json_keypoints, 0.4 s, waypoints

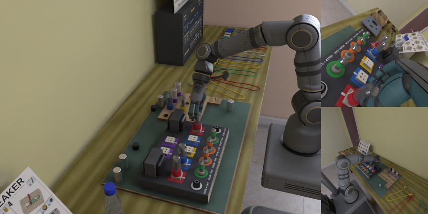R 425 89 126, 0 1 -100, 15 99 1, 27, tips 13 20 105, 18 59 106, 3 59 105. Base. Camera 194 988 781, 32 -77 -55, -94 -35 -5
{"arm": {"points": [424.9, 87.7, 245.8, 421.7, 65.5, 125.7, 428.8, 111.6, 126.0], "thumb": [12.9, 19.9, 104.7], "index": [18.0, 59.2, 105.6], "middle": [3.2, 59.1, 105.1]}, "base": [0.0, 0.0, 0.000]}

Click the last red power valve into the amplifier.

{"arm": {"points": [422.1, 70.1, 271.4, 418.1, 45.4, 151.5, 425.8, 94.6, 151.4], "thumb": [13.0, 18.1, 104.7], "index": [17.9, 60.7, 105.5], "middle": [3.3, 59.6, 105.1]}, "base": [-0.1, 0.0, 0.000]}
